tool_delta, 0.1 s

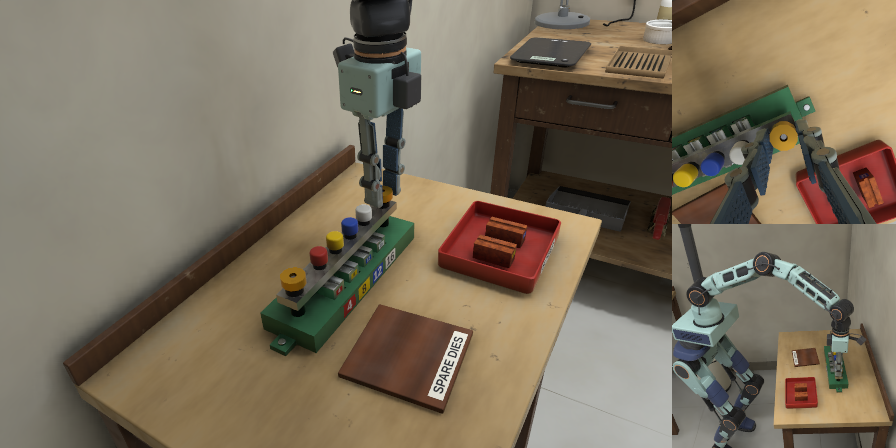R 40 371 641, 0 100 0, 66 0 75, 29. Base. Camera 465, -4 56 83, 100 7 0

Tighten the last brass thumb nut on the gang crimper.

R500501500500500501471 B500500500
